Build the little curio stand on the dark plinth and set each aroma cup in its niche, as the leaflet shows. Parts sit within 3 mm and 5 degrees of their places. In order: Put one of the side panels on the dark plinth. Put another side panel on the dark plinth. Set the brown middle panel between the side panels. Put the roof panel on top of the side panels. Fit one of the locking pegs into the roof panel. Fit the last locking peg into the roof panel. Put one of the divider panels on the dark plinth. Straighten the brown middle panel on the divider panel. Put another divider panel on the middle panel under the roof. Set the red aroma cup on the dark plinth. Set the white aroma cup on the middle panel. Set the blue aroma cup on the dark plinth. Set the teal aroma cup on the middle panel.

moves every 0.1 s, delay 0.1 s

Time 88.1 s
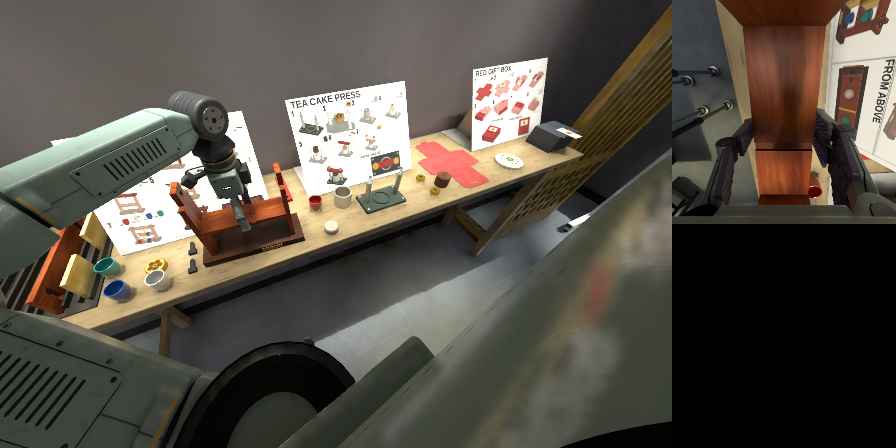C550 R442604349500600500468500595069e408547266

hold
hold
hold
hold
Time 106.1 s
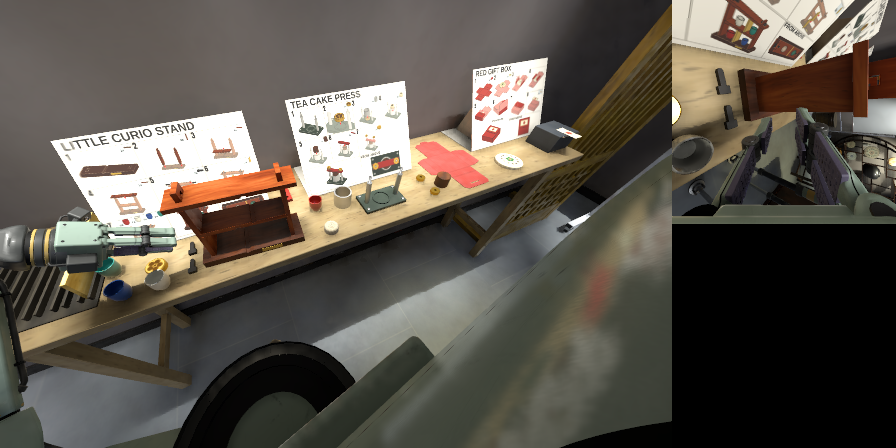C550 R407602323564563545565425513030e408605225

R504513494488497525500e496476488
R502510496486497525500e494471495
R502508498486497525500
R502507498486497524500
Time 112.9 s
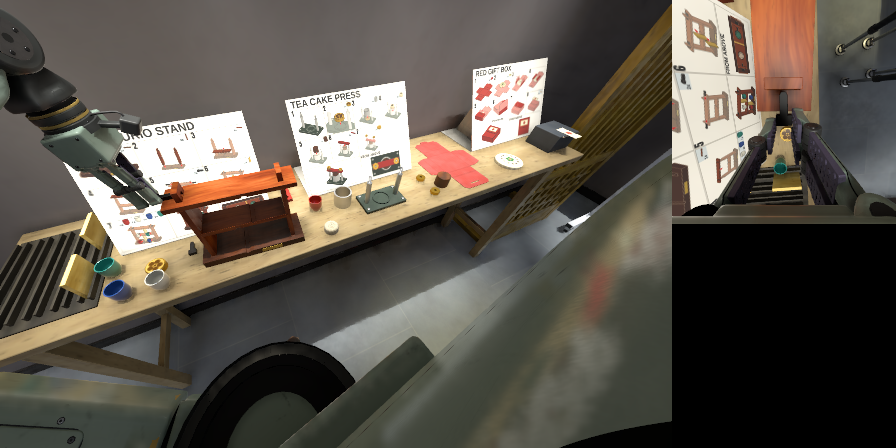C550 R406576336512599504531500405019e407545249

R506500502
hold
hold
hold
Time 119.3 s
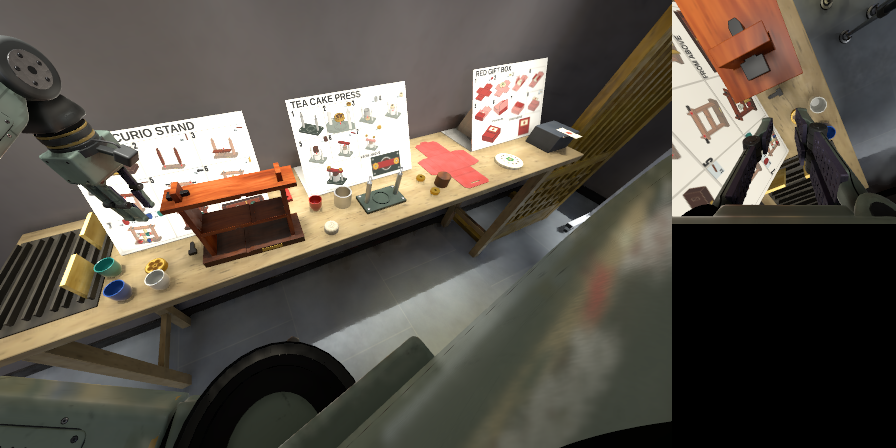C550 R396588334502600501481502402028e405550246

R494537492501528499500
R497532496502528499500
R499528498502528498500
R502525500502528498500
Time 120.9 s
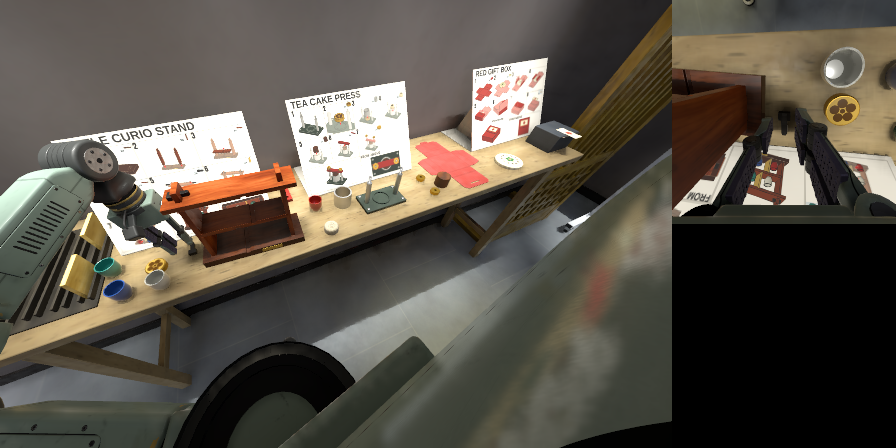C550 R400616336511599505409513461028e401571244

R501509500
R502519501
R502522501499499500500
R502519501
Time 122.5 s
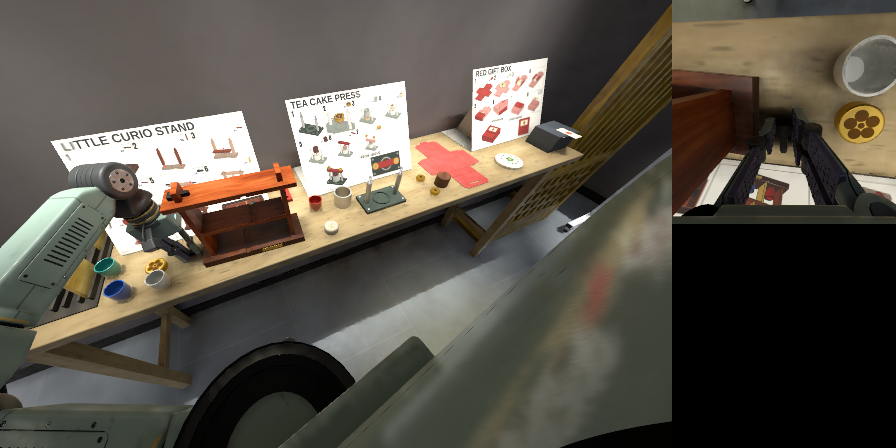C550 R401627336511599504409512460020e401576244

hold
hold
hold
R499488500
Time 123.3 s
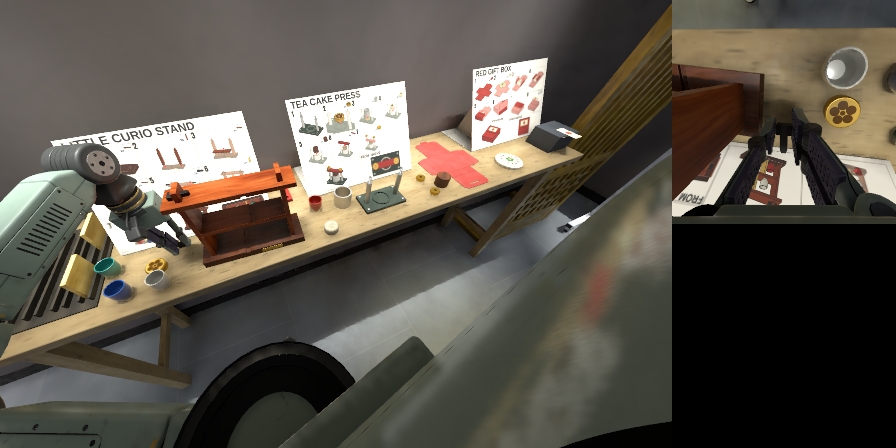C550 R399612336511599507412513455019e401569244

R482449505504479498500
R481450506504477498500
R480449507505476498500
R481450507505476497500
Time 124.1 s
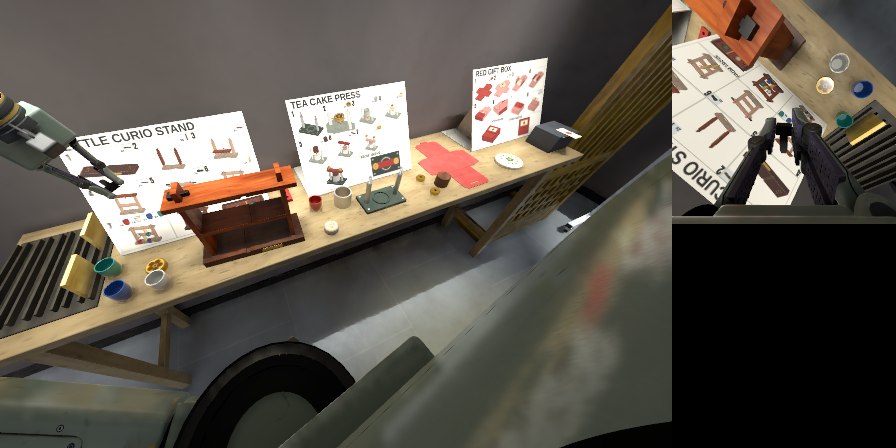C550 R383567342509596527464529411019e406547249

R498450509504474494500
R513456512503474494500
R527465514502475494500
R541480514500480496500
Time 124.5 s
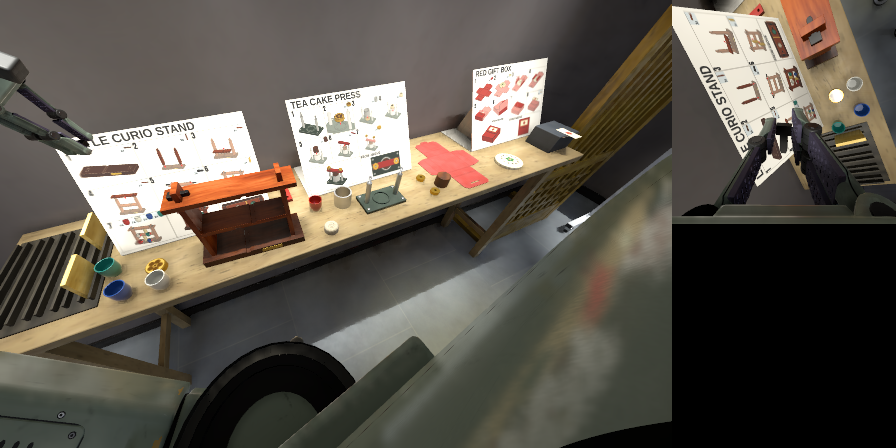C550 R387548347506594535503534406019e410537253

R550493512498486497500
R553504510497491498500e501499502
R551511508496494498500e499503506
R551515508496496499500e501500507
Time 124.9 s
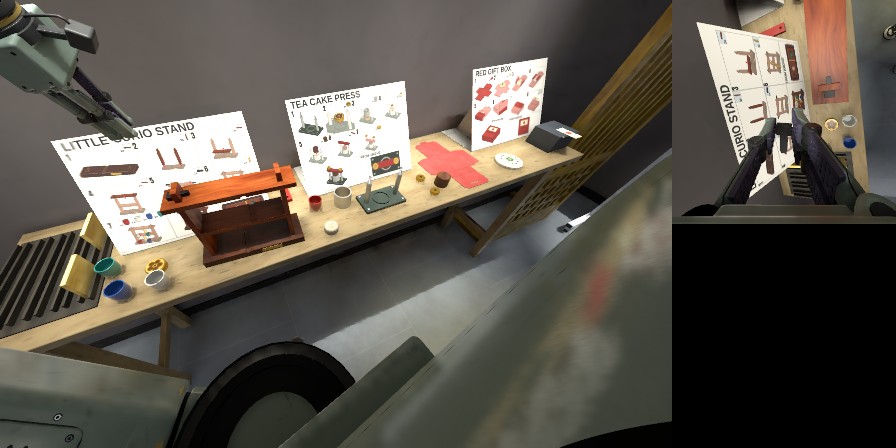C550 R410548351503595532519530407019e412534253

R552515508496497500500e500502512
R552515508496497500500e499506519
R552516508496497500500
R551516508496497500500
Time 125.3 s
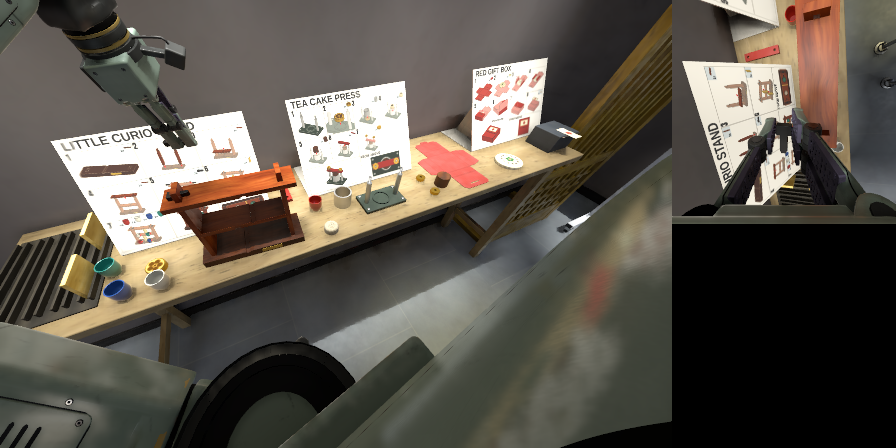C550 R432555355501597526524525406019e412535260

R552515508496498500500e504503528
R551515508496498500500e505505532
R551516508495497500500e510498531
R551515507496497500500e512499533
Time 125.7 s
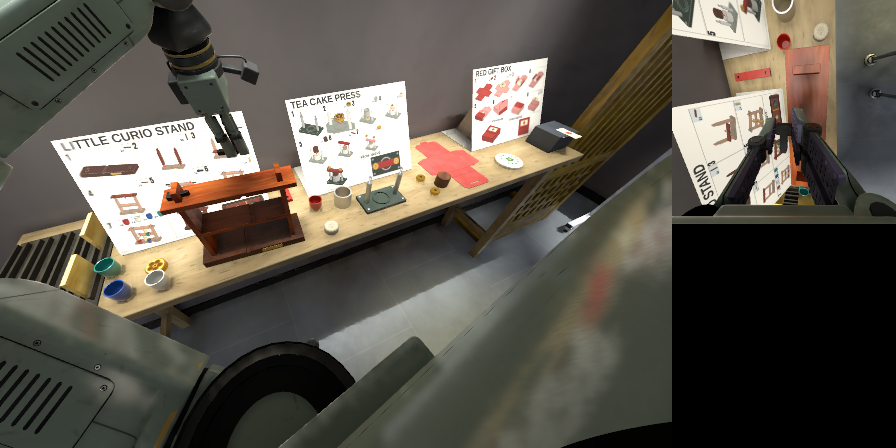C550 R455562358499598519528519406019e416534272

R551514508496497501500e513505537
R551515508496497501500e517501537
R546515507497497500500
R535515504498498500500
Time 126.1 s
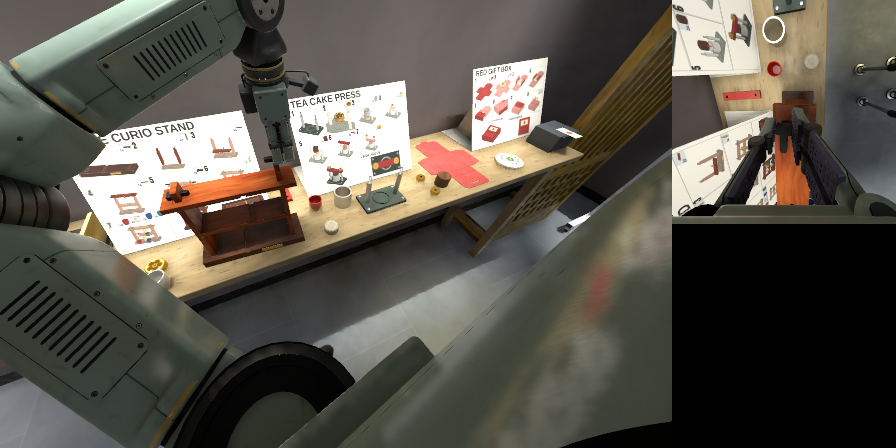C550 R476568361497599514532514406019e423534287

R520517502498499500500
R507515500
R499510499
R497505499
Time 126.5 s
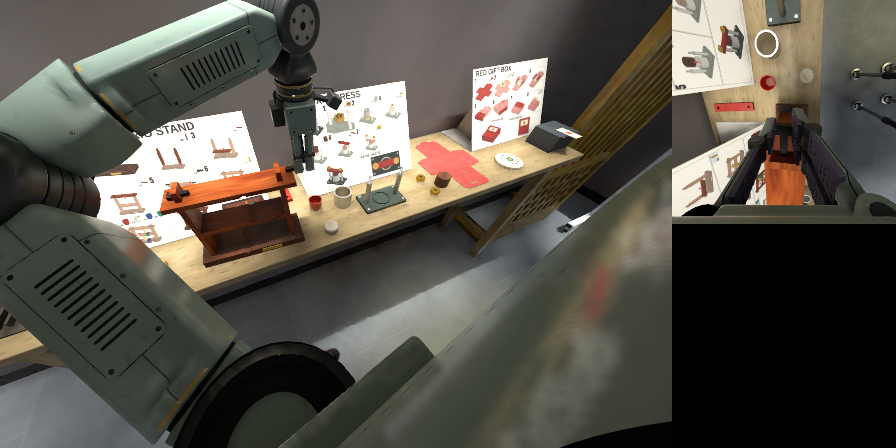C550 R481574362496599512533512406019e424535290

hold
R500500500
hold
hold
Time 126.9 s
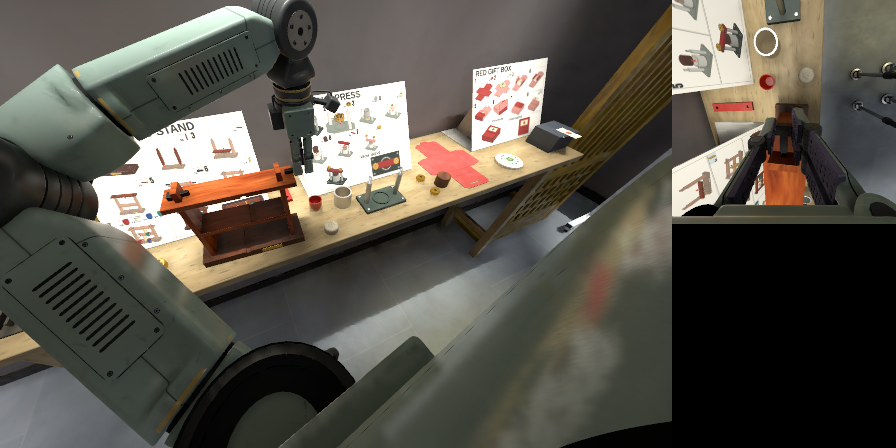C550 R481575362497599512533512406019e424535290

hold
R497502500499499500500
R494503499498499501500
R494502498
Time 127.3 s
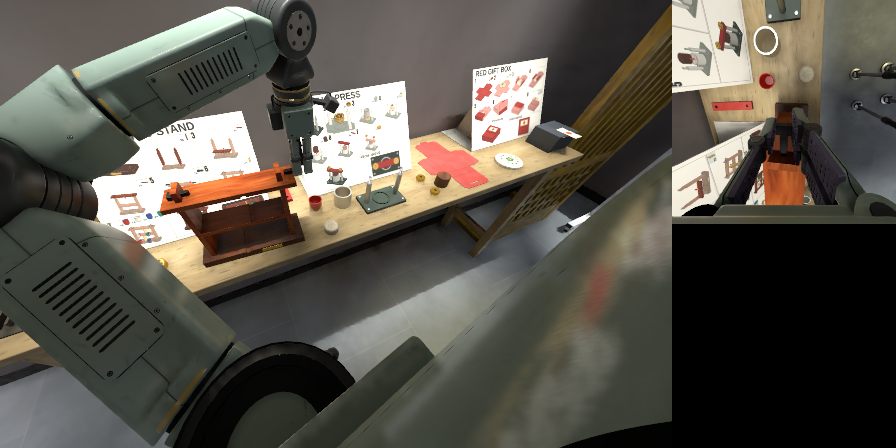C550 R480575361496599510533511406019e423536290

R494501498
R494500498
R495500498
hold
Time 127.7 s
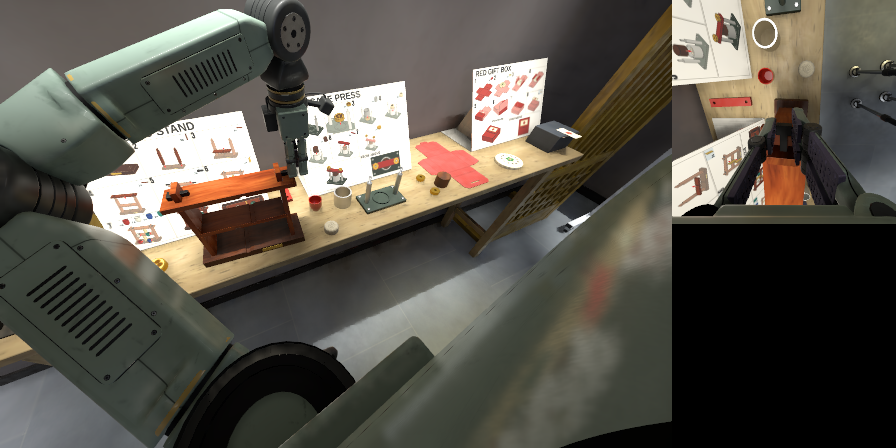C550 R478575361496599510533511406019e422536288

hold
R500500500
hold
hold
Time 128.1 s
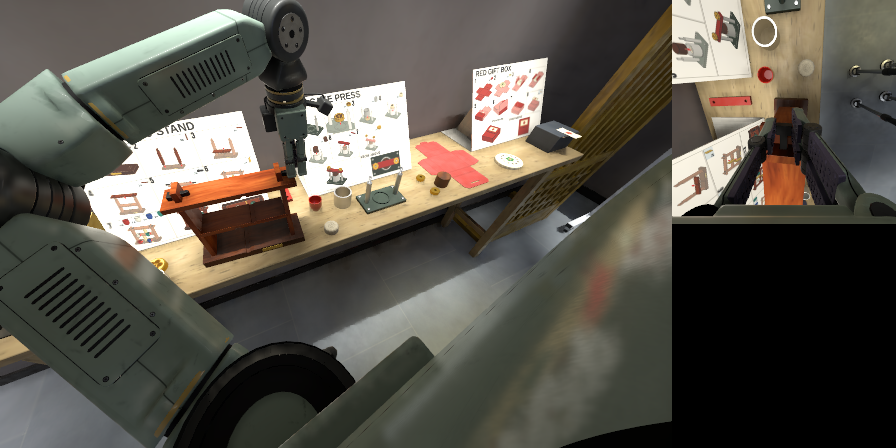C550 R477576360496599510533511406019e422536288

hold
R500500500500500500510
R500500500500500500509
hold
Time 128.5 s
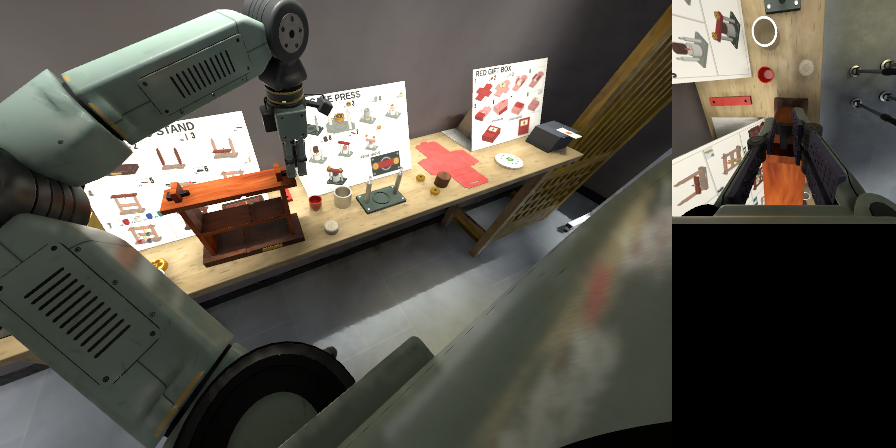C550 R477576360496599510533511406026e422536288

hold
hold
hold
R506500502498500499500
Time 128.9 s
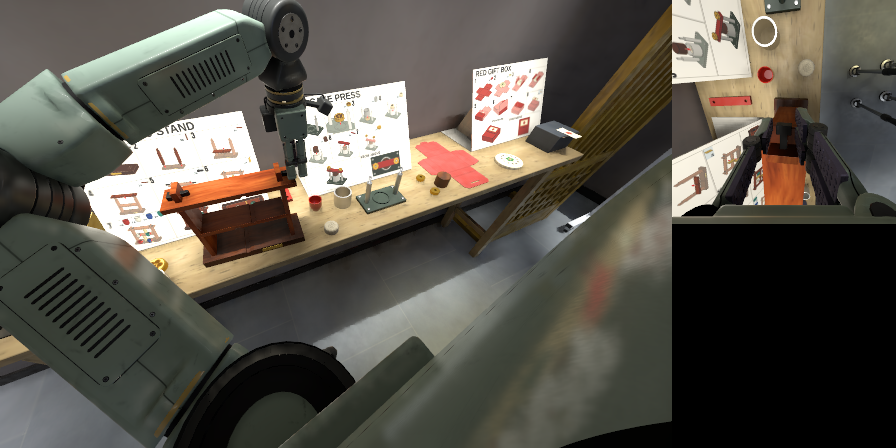C550 R477576360496599510533511406029e422536288

R512501505495500498500
R515502507493501497500
R514501507494501497500
R508501509496500498500
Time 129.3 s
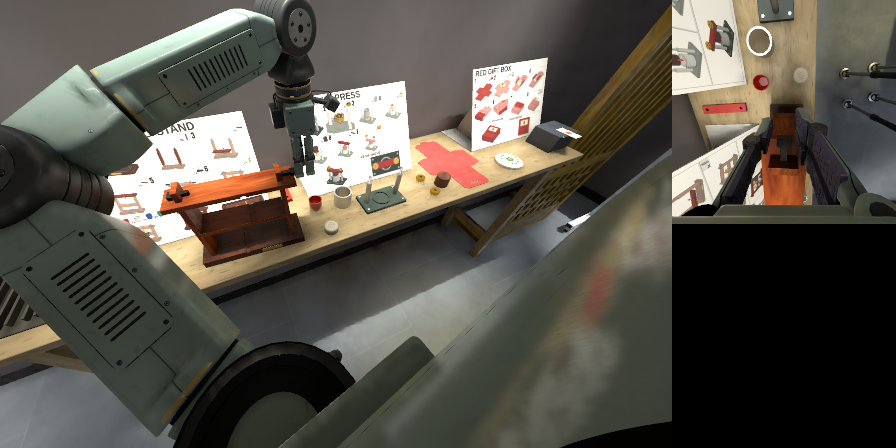C550 R483576363499600502533502406029e426537295

R502500511
R497500511
R494500509
R493500504
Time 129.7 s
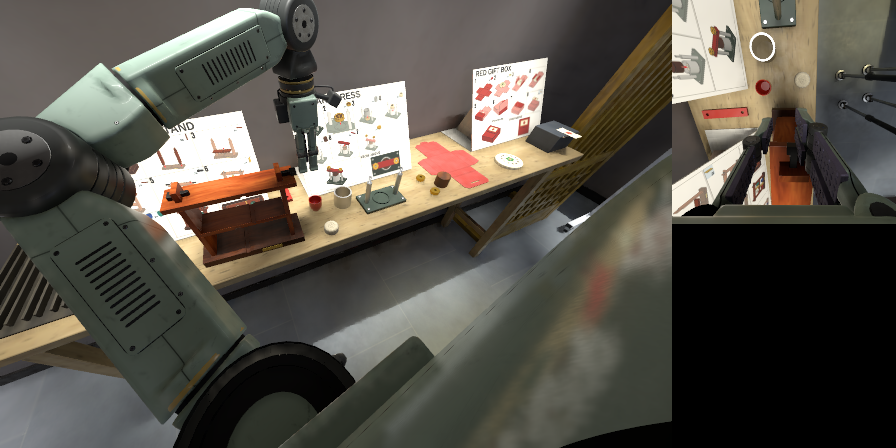C550 R482576367500600500533500406029e428537298

R492500500
R491500497
R490500496
R490500496
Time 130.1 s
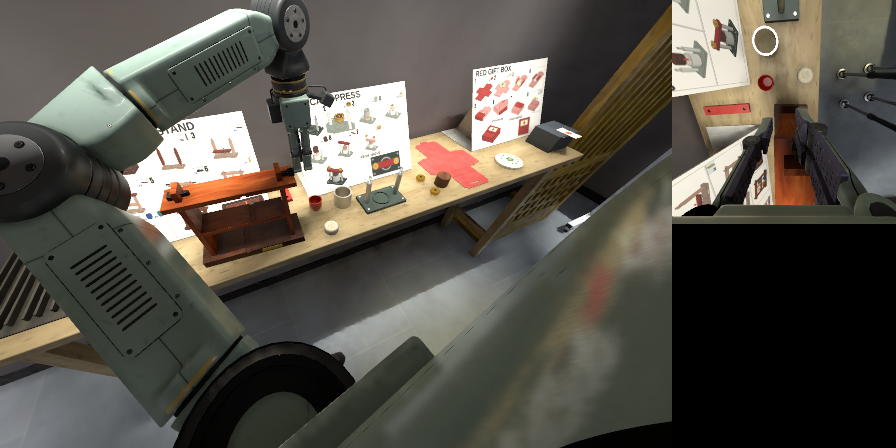C550 R479576367500600500533500406029e427538296

R491500497
R495500498
hold
hold
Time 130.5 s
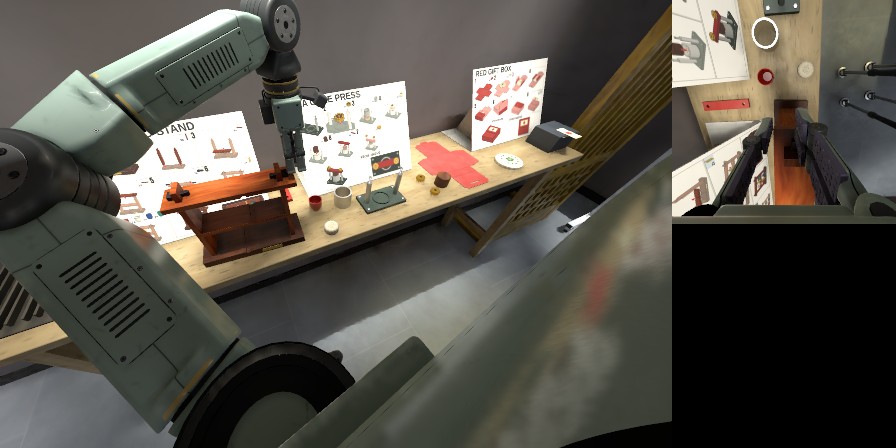C550 R476576366500600500533500406029e425538295

hold
hold
R503490501
R506480502
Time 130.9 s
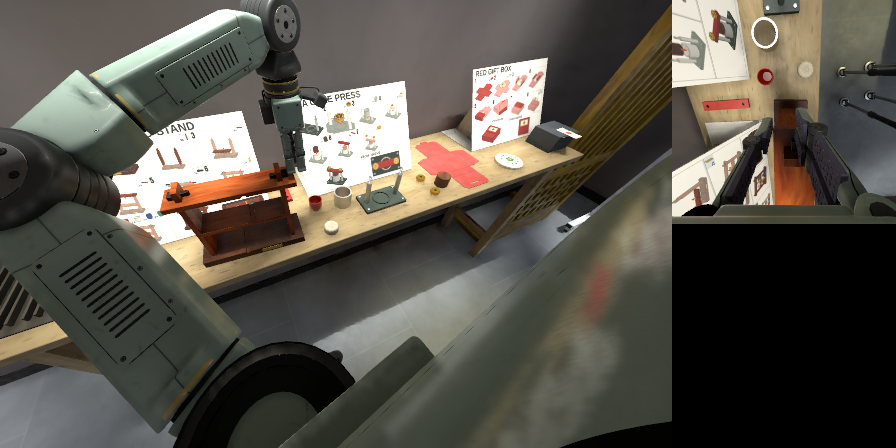C550 R477574366500600500533500406029e426537295

R507476502
R505477502
R503482501
R502489500
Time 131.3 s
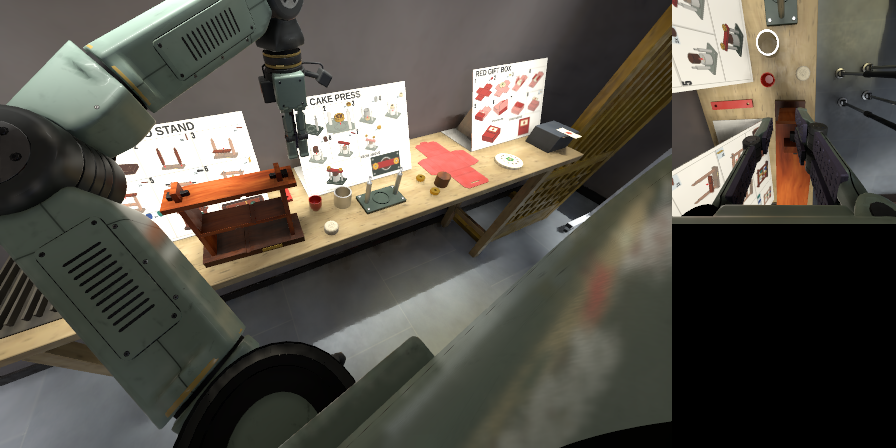C550 R479565367500600500533500406029e430533296

R501495500
hold
hold
hold
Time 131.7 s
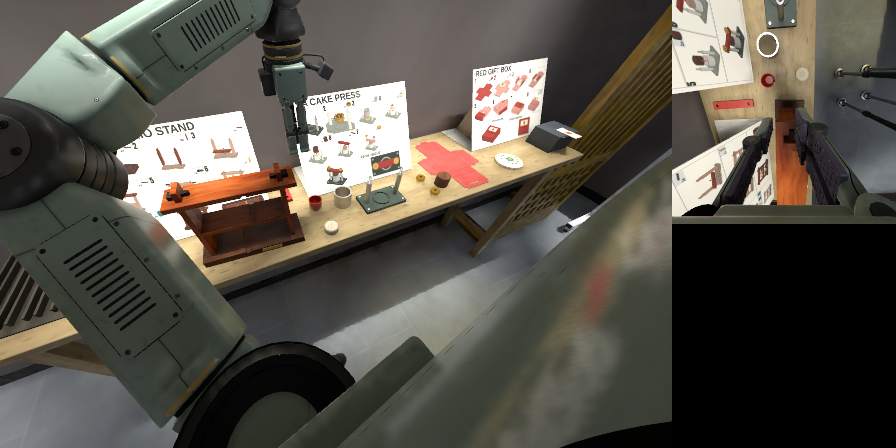C550 R479564367500600500533500406029e430532296

hold
hold
B500503500
B499507500
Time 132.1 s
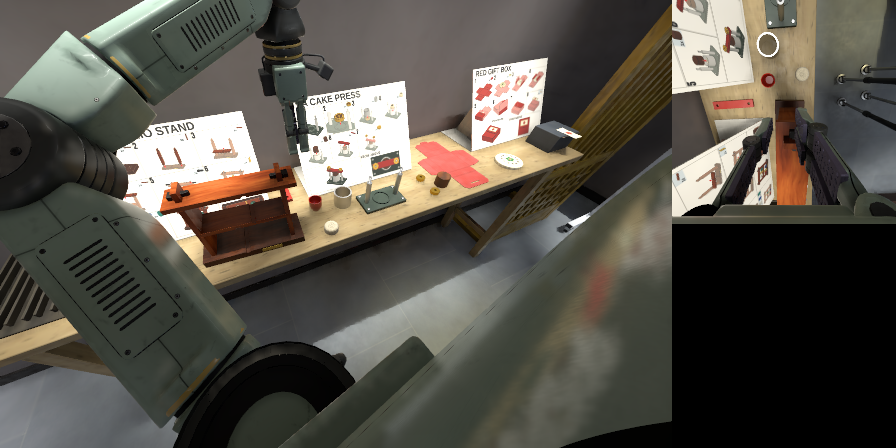C550 R479564367500600500533500406029e430532296

B498511500
B498515500
B498519500
B497523500
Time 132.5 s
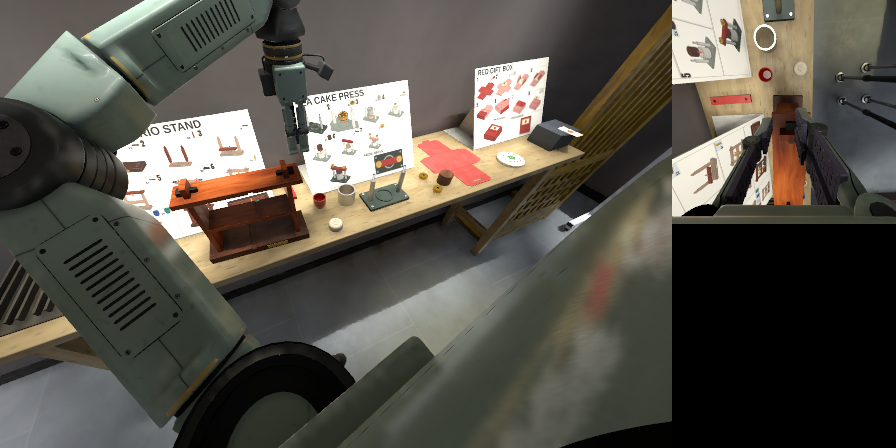C550 R479564367500600500533500406029e430532296

B497525500
B496527500
B496531500
B496534500
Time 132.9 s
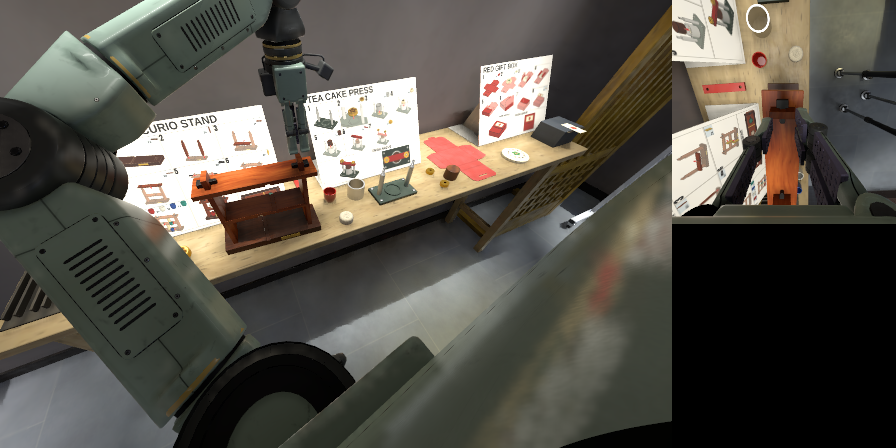C550 R479564367500600500533500406029e430532296

B495536500
B495539500
B495540500
B495541499
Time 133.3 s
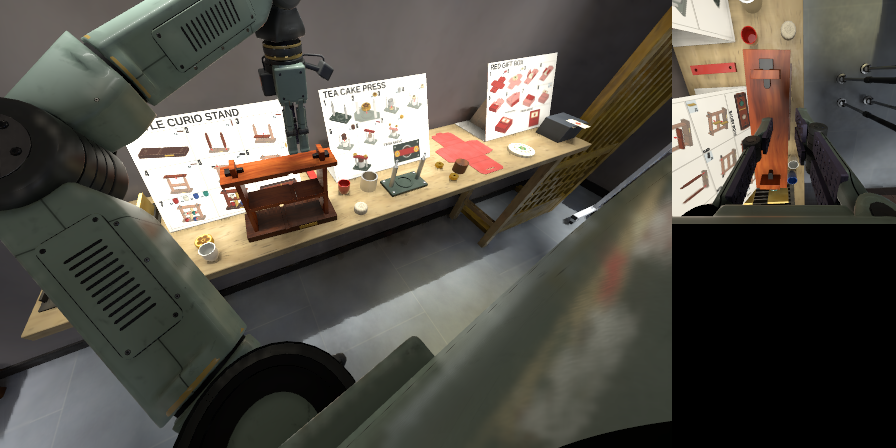C550 R479564367500600500533500406029e430532297

B494542499
B494544500
R499499499 B494544500
B495544500
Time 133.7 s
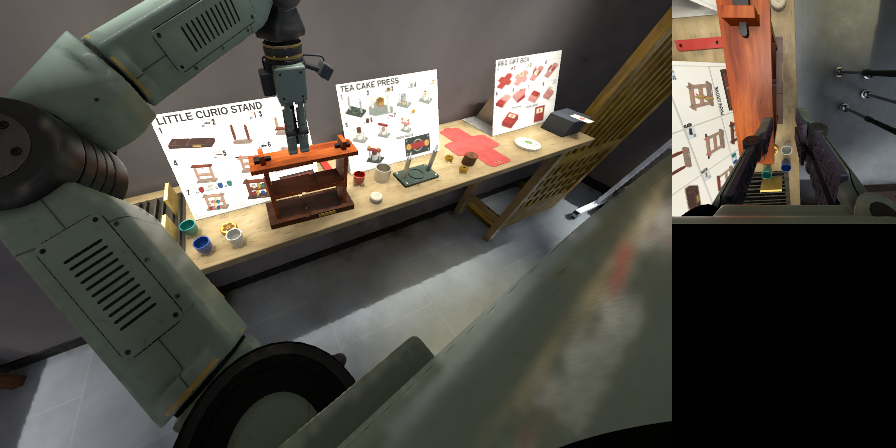C550 R479564367500600500533500406029e430532297

B494545500
B494544500
B494543500
B495542500
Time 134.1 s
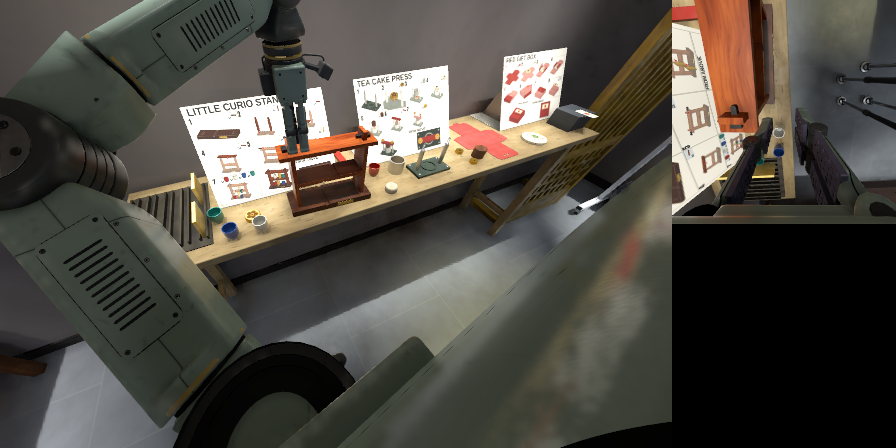C550 R479564367500600500533500406029e430532296

B495541500
B495539500
B495538500
B496535500
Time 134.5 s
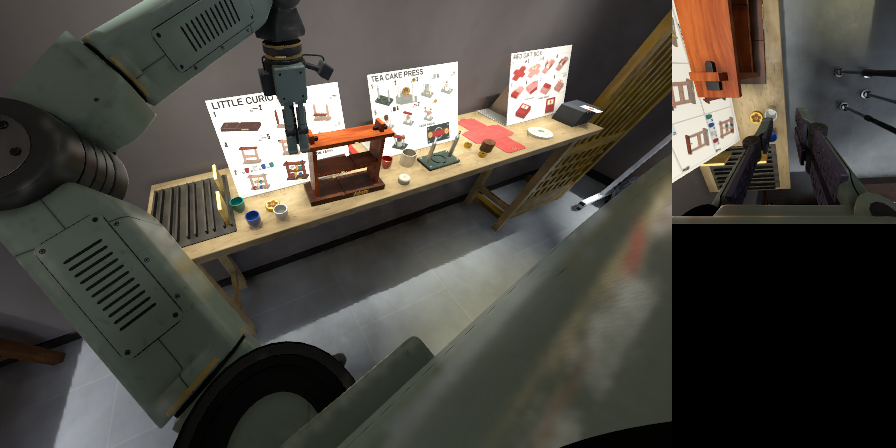C550 R479564367500600500533500406029e430532296

B496532500
B496529500
B496527500
B497523500
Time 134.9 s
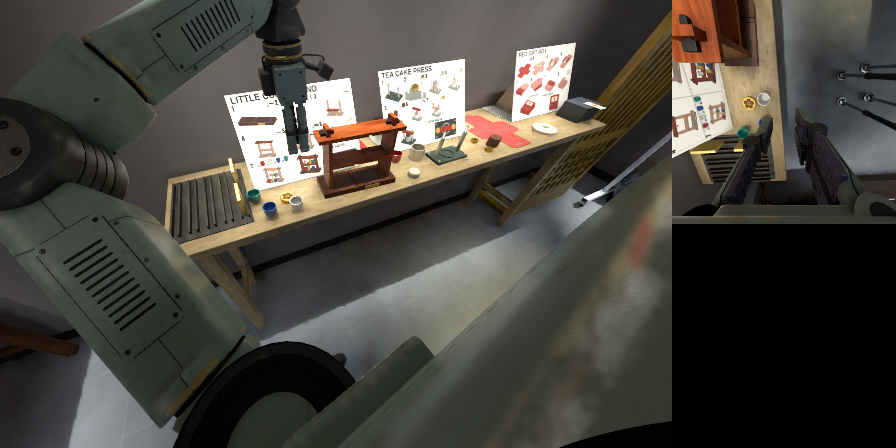C550 R479564367500600500533500406029e430532297

B498520500
B498516500
B498513500
B499509500
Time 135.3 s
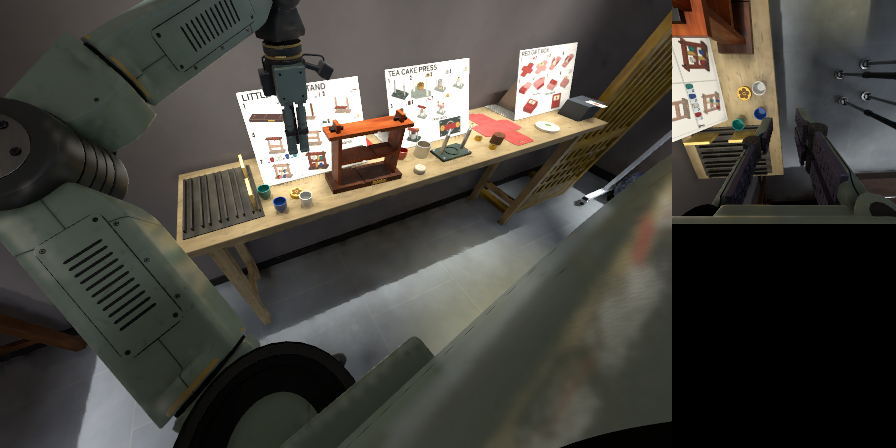C550 R479564367500600500533500406029e430532296

B499505500
hold
hold
hold
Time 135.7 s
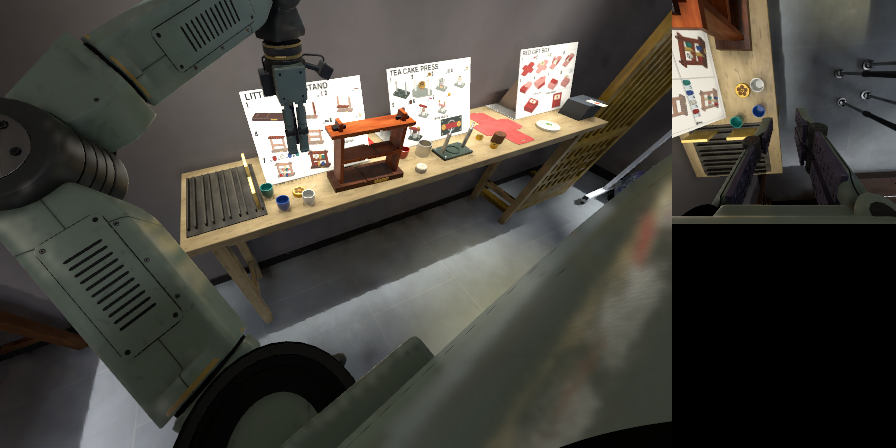C550 R479564367500600500533500406029e430532296

hold
hold
R495504502501505501496
R489509504503512502500
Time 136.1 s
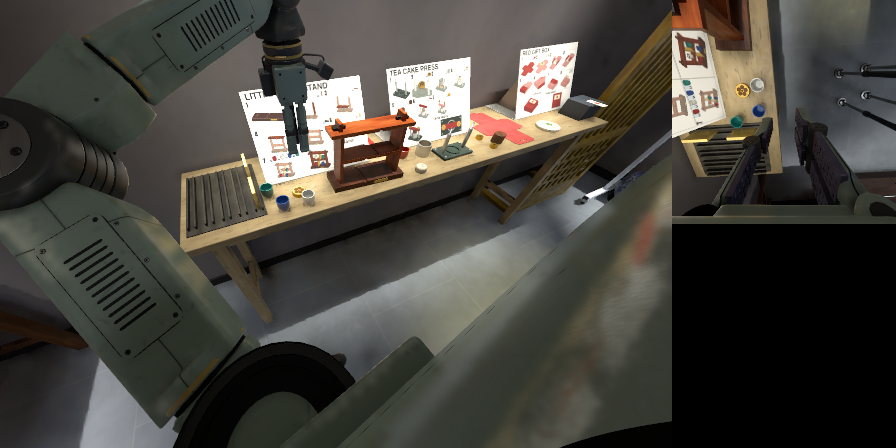C550 R478564367499600501530501405028e430533296

R482514506505518502500
R478517507505522503500
R476519508506525505500
R476520509506526506500
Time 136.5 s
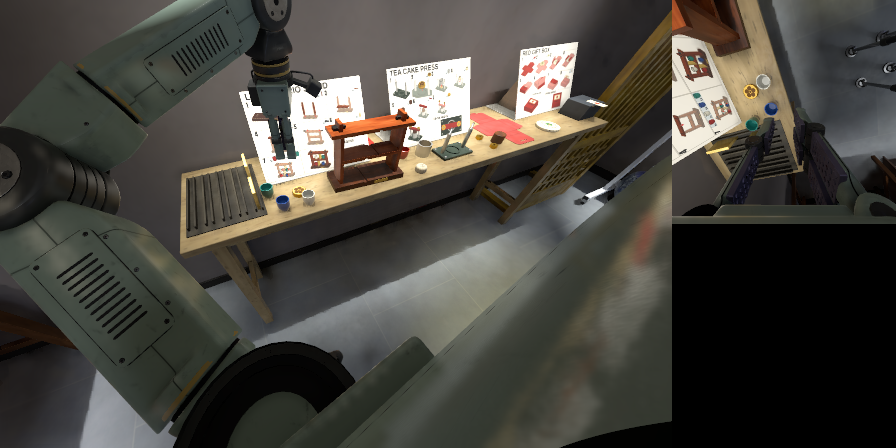C550 R469571370496599509499509400025e424539293

R476520509505525506500
R475520509505525507500
R476519508505525507500
R475520508505525508500
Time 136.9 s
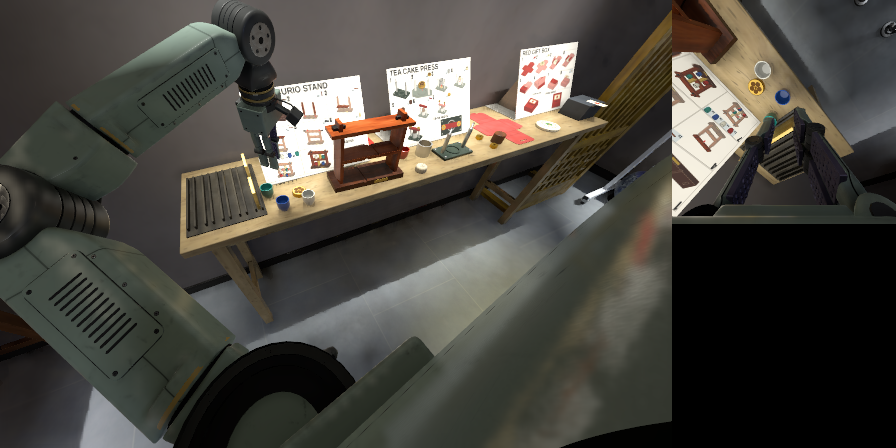C550 R459580374492598519460515409025e417547289

R475519509505524509500
R476519509504524510500
R476519508503524510500
R476519508503524510500
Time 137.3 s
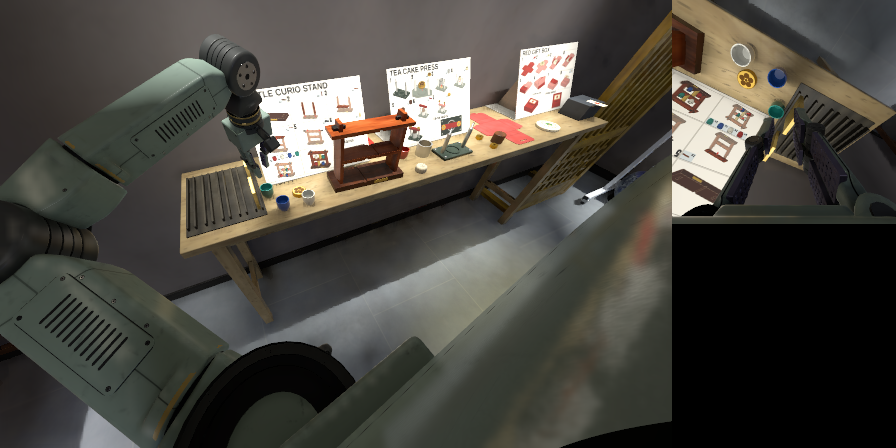C550 R448589378487595529429512431025e412553284

R476519508504523511500
R478518508503521511500
R483518508502516508500
R488518508501510505500
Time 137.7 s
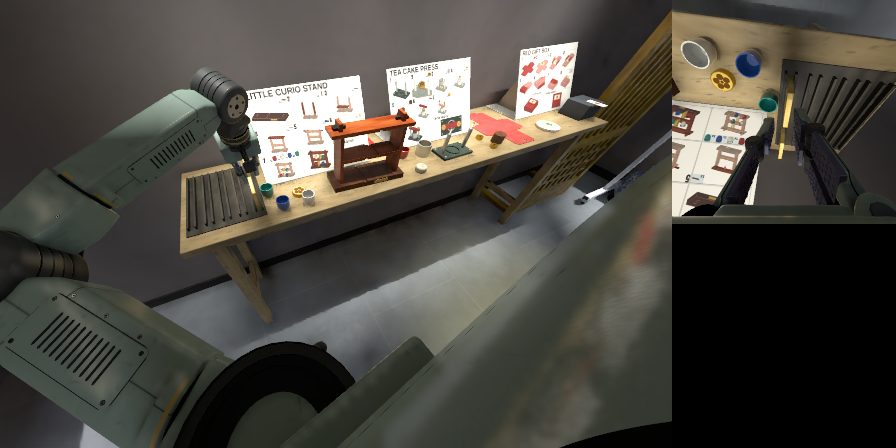C550 R439597382484591537410502456025e409559279

R493515506501505503500
R496510504
hold
hold
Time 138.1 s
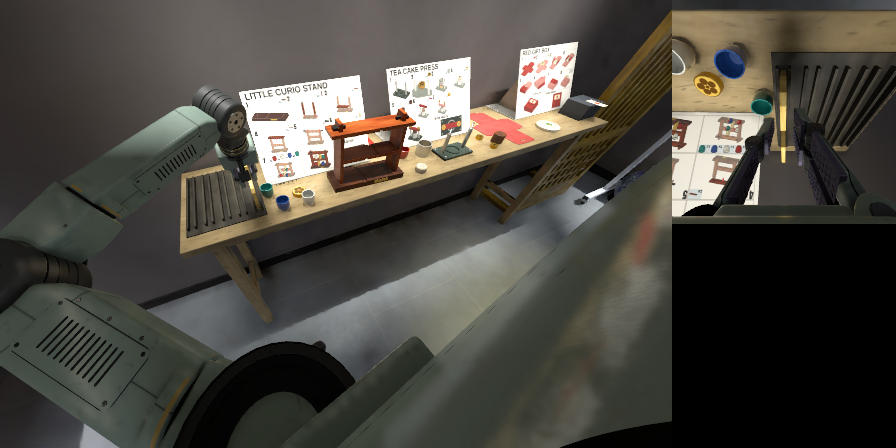C550 R437601383483591539408500461025e408561279

hold
R500500500
hold
hold
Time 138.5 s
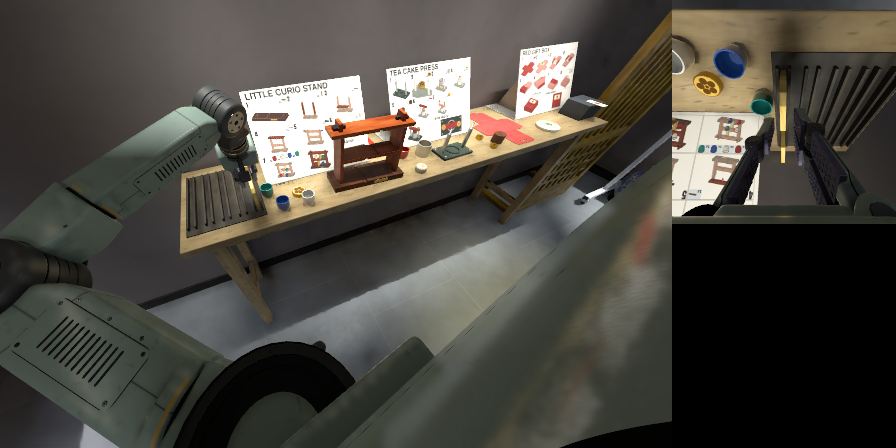C550 R437601383483591539408500460025e408561279

R499508503
R498516507
R498520509
R498520508
